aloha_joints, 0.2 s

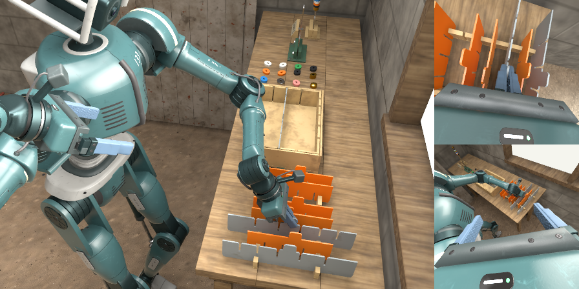R joints 57 78 8 123 -45 90 -2, 274 -244 541, 36 73 -58, 90 -43 1, 110. L joints 60 17 -80 87 -151 85 84, 557 62 91, 53 14 -84, 26 -97 0, 3. Torso joints 451. Base. Camera 694 -680 1031, -32 67 -67, 90 44 0
[1.056, 0.302, -1.393, 1.514, -2.636, 1.480, 1.464, 0.03, 0.997, 1.362, 0.135, 2.149, -0.785, 1.579, -0.027, 1.00, 0.451, 0.000, 0.000, 0.000]

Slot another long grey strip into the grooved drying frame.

[1.107, 0.313, -1.356, 1.572, -2.587, 1.556, 1.446, 0.00, 0.995, 1.362, 0.137, 2.149, -0.785, 1.579, -0.026, 1.00, 0.451, 0.000, 0.000, 0.000]
